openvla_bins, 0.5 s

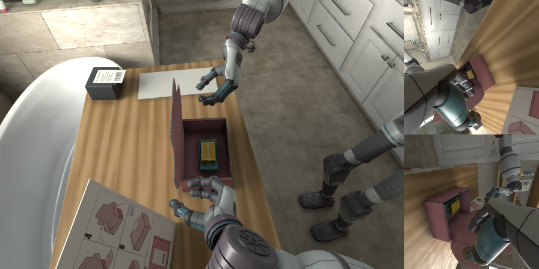R 7 -134 785, -78 50 38, 24 80 -55, 42, tips 22 27 153, 30 89 155, 6 89 154. L -36 145 569, -75 -8 66, -64 34 -69, 42, tips 21 -27 153, 30 -89 154, 6 -89 155. Base. Camera 723, -2 -59 -81

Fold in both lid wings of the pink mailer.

113 111 133 152 67 96 91 128 128 128 128 128 128 128 128 128 116 122 127 123 127 148 90 128 128 128 128 128 128 128 128 128 128 128 128
